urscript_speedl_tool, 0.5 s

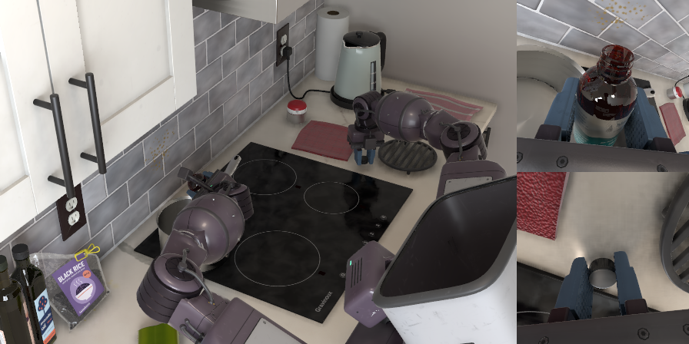R 302 1196 1858, 0 100 0, 99 0 16, 25. L -133 1021 1461, -47 33 82, 63 -52 57, 46. Camera 1220, 0 56 83, 100 0 0

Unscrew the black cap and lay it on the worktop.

speedl(in_tool([0.002, 0.004, 0.027, 0.00, 0.00, 0.00]), a=5) # right
rq_move(255) # right
speedl(in_tool([0.000, 0.000, 0.000, 0.00, 0.00, 0.00]), a=5) # left
rq_move(157) # left
